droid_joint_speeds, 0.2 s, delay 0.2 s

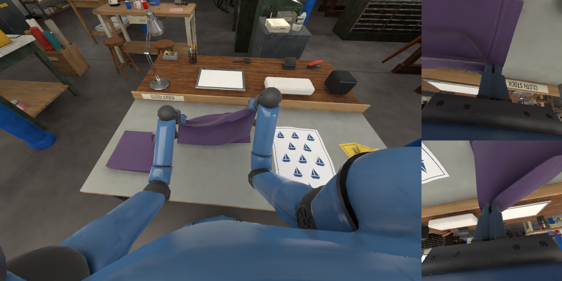R joints 13 24 121 -2 -107 2, 597 -341 1081, 59 -16 -79, 28 96 1, 4. L joints -16 28 92 0 -87 -1, 678 46 979, 53 -16 -83, 28 96 0, 3. Torso joints 671. Base. Head -11 55. Camera 101 -14 1586, 56 -11 -82, -20 -98 0

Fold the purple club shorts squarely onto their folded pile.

[0.01, -0.04, -0.02, 0.00, 0.05, 0.00, 0.98, 0.00, -0.01, -0.01, 0.00, 0.01, 0.00, 0.99, 0.000, 0.000, 0.000, 0.00, 0.00, 0.00]
